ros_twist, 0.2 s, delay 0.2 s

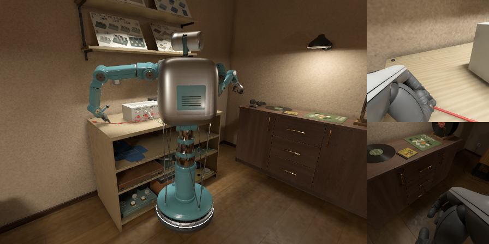R 493 -609 1028, 53 -4 -85, -57 -76 -31, 13, tips 17 27 106, 18 67 108, 7 43 74. L 309 587 832, 29 -51 -81, -86 -51 1, 0, tips 21 -44 80, 17 -49 125, 6 -44 75. Base. Camera -1218 235 1276, 94 -17 -29, -17 -99 1

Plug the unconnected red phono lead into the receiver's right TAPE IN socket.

right_twist: {linear: {x: 0.000, y: 0.000, z: 0.000}, angular: {x: 0.00, y: 0.00, z: 0.00}}
right_gripper: {position: 0.013}
right_thumb: {thumb_x: 0.000, thumb_y: 0.000, thumb_z: 0.000}
right_index: {index_x: 0.000, index_y: 0.000, index_z: 0.000}
right_middle: {middle_x: 0.000, middle_y: 0.000, middle_z: 0.000}
left_twist: {linear: {x: 0.002, y: -0.003, z: 0.145}, angular: {x: 0.00, y: 0.00, z: 0.00}}
left_gripper: {position: 0.000}
left_thumb: {thumb_x: 0.000, thumb_y: 0.000, thumb_z: 0.000}
left_index: {index_x: 0.006, index_y: 0.018, index_z: -0.003}
left_middle: {middle_x: 0.000, middle_y: 0.000, middle_z: 0.000}
cmd_vel: {linear: {x: 0.000, y: 0.000}, angular: {z: 0.00}}
